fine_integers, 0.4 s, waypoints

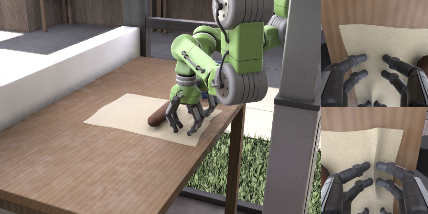R 207 -63 832, 0 0 -100, -100 0 0, 9, tips 18 -15 143, 18 10 141, -18 10 141, -18 -11 142. L 210 72 834, 0 0 -100, 100 0 0, 28, tips 18 22 145, 18 -22 145, -18 -21 145, -18 22 145. Base. Camera -241 1179 1406, 40 -83 -39, -90 -44 0
20699,-6283,83191,22190,-22210,16,945,1843,-1500,14289,1842,1045,14111,-1842,1032,14117,-1842,-1087,14151,20961,7195,83386,-22186,-22232,-20,2850,1843,2243,14542,1842,-2207,14504,-1842,-2148,14505,-1842,2215,14505,0,0,0

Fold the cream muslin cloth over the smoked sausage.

21231,-6327,82745,22181,-22205,27,2245,1843,-1950,14666,1842,1859,14660,-1842,2078,14743,-1842,-2170,14787,21512,7197,83122,-22205,-22235,-51,381,1842,1110,14172,1842,-410,13955,-1842,-382,13954,-1842,450,13953,-7,-7,0
